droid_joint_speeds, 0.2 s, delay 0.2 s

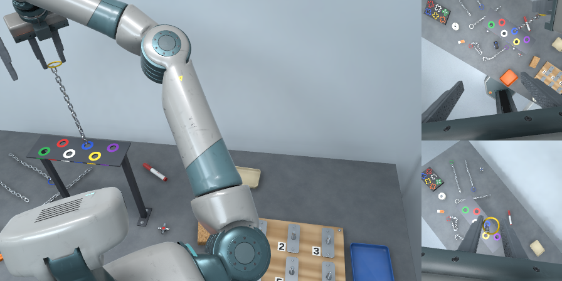R joints 123 11 -91 54 100 -98 41, 750 -84 659, 34 2 -94, 5 -100 0, 38. L joints 147 4 -130 50 -28 107 -145, 594 77 743, 0 0 -100, 0 -100 0, 128. Torso joints 763. Base. Camera -248 -68 1199, 65 -29 -70, -48 -87 -8

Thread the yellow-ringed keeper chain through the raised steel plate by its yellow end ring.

[-0.15, 0.14, 0.00, 0.38, -0.08, 0.14, 0.22, 1.00, 0.00, 0.00, 0.00, 0.00, 0.00, 0.00, 0.00, 0.00, 0.000, 0.000, 0.000, 0.00]
